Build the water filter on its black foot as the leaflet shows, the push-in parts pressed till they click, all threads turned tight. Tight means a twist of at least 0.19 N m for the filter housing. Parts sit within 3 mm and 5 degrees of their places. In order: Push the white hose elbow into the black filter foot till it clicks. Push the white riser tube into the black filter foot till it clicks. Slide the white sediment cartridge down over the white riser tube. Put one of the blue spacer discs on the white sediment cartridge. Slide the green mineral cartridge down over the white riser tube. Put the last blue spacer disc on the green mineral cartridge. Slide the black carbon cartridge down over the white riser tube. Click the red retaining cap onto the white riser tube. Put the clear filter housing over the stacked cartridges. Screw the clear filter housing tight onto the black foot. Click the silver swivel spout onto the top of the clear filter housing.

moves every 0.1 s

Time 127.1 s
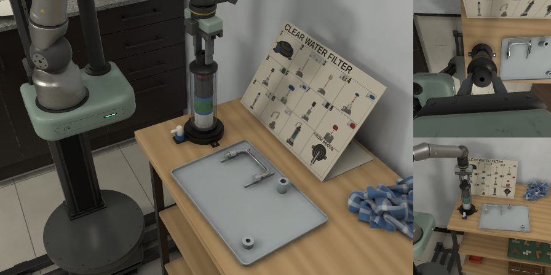C541 R498661521500600500549500413042e413577537

R501500500500535500500
R500500500500521500500
hold
hold
R500500500500502500513
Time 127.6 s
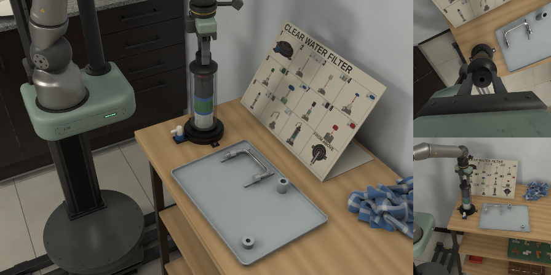C541 R498661521500600500519500402041e413577538

hold
hold
R500500500500500500500
hold
hold
R504495501
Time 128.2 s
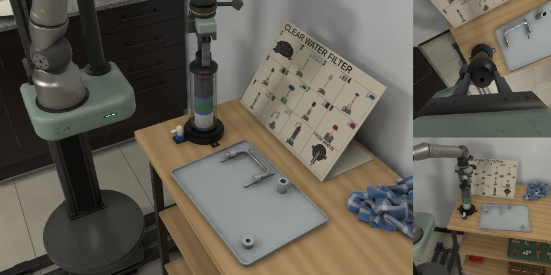C541 R499661521500600500518500402054e413577538

R509490502
R519495503
R528504503500499501497
R533514500499496502500
R533520497498494503497
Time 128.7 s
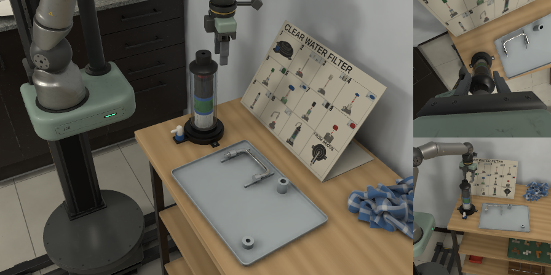C541 R512662522498600499522499402048e424582536

R530526492497493504500
R527530488497493505497
R522533483498493505500
R518536478498492505497
R512538474498491505500
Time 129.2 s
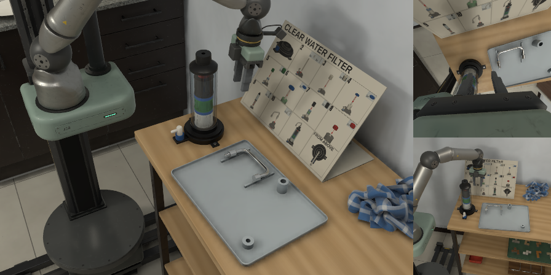C541 R524680513488599493536498407042e444594530

R508538472498492505496
R502538469498492505500
R498539467498491506500
R494538470498492505500
R492535475498494504500
